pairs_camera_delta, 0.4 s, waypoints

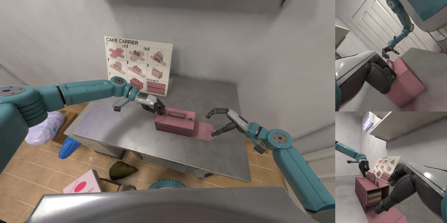R 192 45 498, -80 22 56, -23 -97 6, 66, tips 15 -12 123, 21 71 125, 4 67 126. L -37 10 544, 49 61 63, -83 12 54, 0, tips 21 -44 80, 17 -48 124, 6 -44 75. Base. Head -2 54. Camera 543, 0 -58 -81

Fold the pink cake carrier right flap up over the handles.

R: position x=+57 y=+29 z=+11 rotation rx=+16.3 ry=+1.0 rz=-18.3 grip=-1 thumb thumb_x=+0 thumb_y=+0 thumb_z=+0 index index_x=+0 index_y=+0 index_z=+0 middle middle_x=+0 middle_y=+0 middle_z=+0 | L: position x=-1 y=+2 z=+3 rotation rx=+0.0 ry=-0.3 rz=+0.3 thumb thumb_x=+0 thumb_y=-1 thumb_z=+0 index index_x=-1 index_y=-3 index_z=+0 middle middle_x=+0 middle_y=+0 middle_z=+0 | base forward=+0 left=+0 turn_left=+0.0
